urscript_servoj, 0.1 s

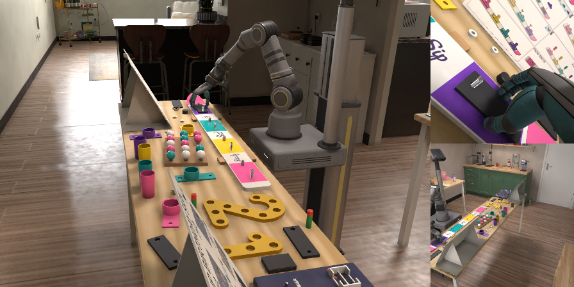R joints 51 21 -15 110 57 48 -104, 334 -332 26, 2 0 -100, 100 0 2, 40, tips 12 12 105, 18 65 105, 3 65 105. Torso joints 429. Base. Camera 757 1522 589, -24 -90 -36, -97 25 2
servoj([0.8911, 0.3612, -0.2612, 1.9125, 1.0013, 0.8377, -1.8083])
rq_move(128)
set_thumb([0.012, 0.012, 0.105])
set_index([0.018, 0.065, 0.105])
set_middle([0.003, 0.065, 0.105])
set_torso([0.429])
set_base([0.000, 0.000, 0.0000])

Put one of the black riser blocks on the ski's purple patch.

servoj([0.8891, 0.3559, -0.2636, 1.9060, 0.9920, 0.8463, -1.7972])
rq_move(116)
set_thumb([0.013, 0.011, 0.105])
set_index([0.018, 0.066, 0.105])
set_middle([0.003, 0.068, 0.105])
set_base([0.000, 0.000, -0.0001])
